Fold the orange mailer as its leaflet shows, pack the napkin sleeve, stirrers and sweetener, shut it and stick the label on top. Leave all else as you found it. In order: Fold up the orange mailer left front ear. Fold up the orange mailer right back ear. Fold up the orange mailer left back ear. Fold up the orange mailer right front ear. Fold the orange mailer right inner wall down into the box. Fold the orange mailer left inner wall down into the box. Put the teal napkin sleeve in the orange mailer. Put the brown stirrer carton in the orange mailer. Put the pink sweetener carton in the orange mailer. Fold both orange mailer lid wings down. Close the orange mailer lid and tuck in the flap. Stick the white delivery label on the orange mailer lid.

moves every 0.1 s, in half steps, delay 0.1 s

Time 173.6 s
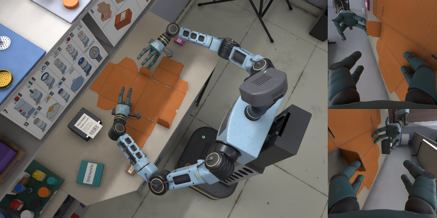C569 R487844440435527429482404480091t519446631i519553631m481553631r481447631e596834457 L466856398513538592495593463089t519553631i519447631m481447631r481553631e510834291

R459528423513500489500 L502512500500500500500
R464544433t500501500
R475552450502500498500t500502500
R484552469
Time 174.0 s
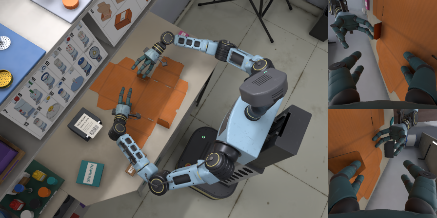C569 R481848428437535430477406474090t519447631i519553631m481553631r481447631e591834454 L466856398513538592495593463089t519553631i519447631m481447631r481553631e510834291

R493546485
R498538494
R500528500t500499500 Lt500511498
hold
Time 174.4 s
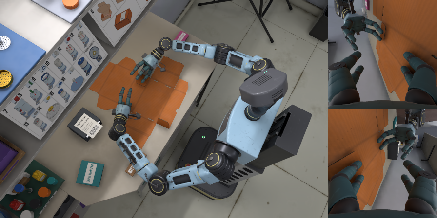C569 R480855425437534430477406475087t519450631i519553631m481553631r481448631e590837451 L466856398513538592495593463089t519553631i519447631m481447631r481553631e510834291

R500510500t499496500 Lr500511498
Rt499494500r500496499
Rt499492499r500495499
Rr500494499
Rt500490499r500493499 L500510498
Rt500489498r500492499 L495498486
Rt500488498 L488486469504500498500
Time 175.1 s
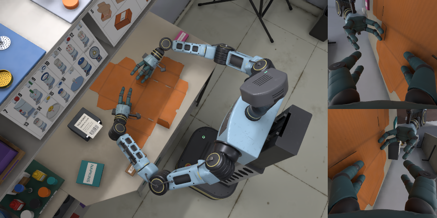C569 R480856426437534430477406475085t518452632i519553631m481553631r481450632e590837451 L467856398513538592494593463090t519553631i519447631m481447631r481553631e510834291

Rr500492499 L476484446506500498500
Rt499487497r500491498 L467488428510500499500t500505499i500501501m500501501r500505499
Rt499486497r500491498 L459496419510500499500t500492501i500509501m500509501r500489502
Rt499486497r500490498 L459500417512500499500t500482503i500519501m500519501r500476503
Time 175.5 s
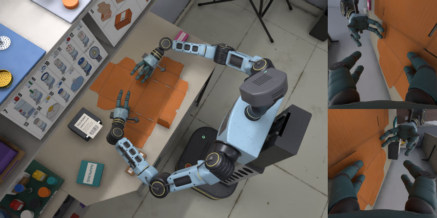C569 R480855426437534430477406475086t519451632i519553631m481553631r481450632e590837451 L464854391513535593495594465097t519561630i519447631m481447631r481561630e511834287

Rt499486497 L457500417512500499500t500476502i500530499m500530499r500465501e506496472
Rt499485497r500490498 L461502419512500497500t500501500i500492499m500492499r500502499
L466510434r500513498
R500510500t499484496r500490498 L477520452506500498500
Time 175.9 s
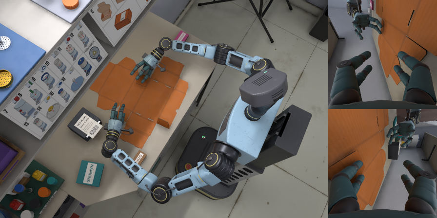C569 R480855426437534430477406475087t519450632i519553631m481553631r481448631e590837451 L458854378513529595496596471059t519542633i519467632m481467632r481536633e513834282

Rr500490498 L489520479t500504499
Rt499484496 L500514500
Rt499484496 L505506512
Rt499484496 L509500519
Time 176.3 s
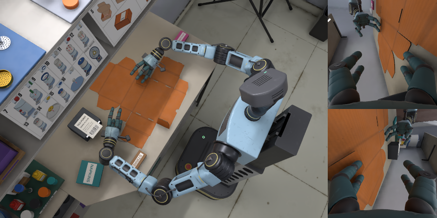C569 R480855425437534430477406475088t519449631i519553631m481553631r481447631e590837451 L455857372514526596496597474088t519553631i519448631m481448631r481552631e513835282

Rt499483496 L507490515
L507476515
Rt499483495r500491498 L509460519
L512446525
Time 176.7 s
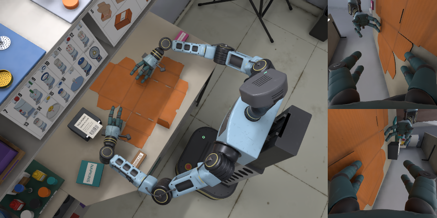C569 R480855425437534430477406475089t519448631i519553631m481553631r481447631e589837451 L456856374514527595496596473092t518556630i519447631m481447631r481553631e513834282

R502512500 L518440537t501495501
L521442544t501493502
L509460521t501492502
Rr500493498 L493490487e499494492
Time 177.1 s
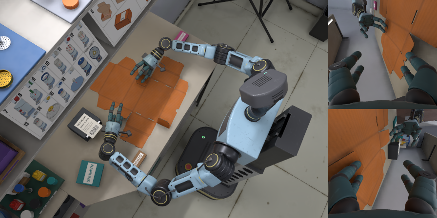C569 R480854425437535430477406474090t518447631i519553631m481553631r481445631e589837451 L457847377514528595495596472092t518556630i519447631m481447631r481553631e512832281

R502514502t500484496 L480536463t500497501
L479572456t500501500
L493570483t500503499
Rr500493499 L509540517
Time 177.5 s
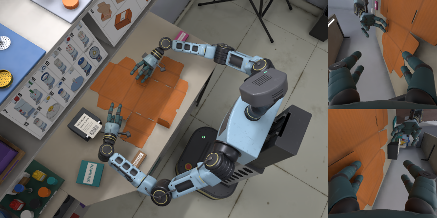C569 R480855426437534430477406475090t518447631i519553631m481553631r481446631e590837451 L456849374514527595496596474086t519550632i519447631m481447631r481553631e512832280

Rr500494499 L518496535500500500500
L521462542
L523444544
L525440548
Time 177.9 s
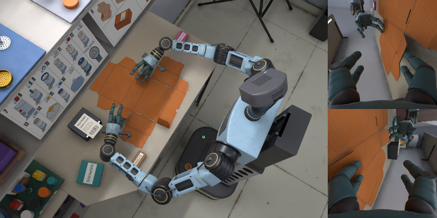C569 R480855426437534430477406475089t519447631i519553631m481553631r481446631e590837451 L457852377514526596496597474090t519553631i519447631m481447631r481553631e513834282

L530450558e487488511
R502512500r500495499 L535464569500500500500t499499501
L539486579490500501500
L541506583482500503500
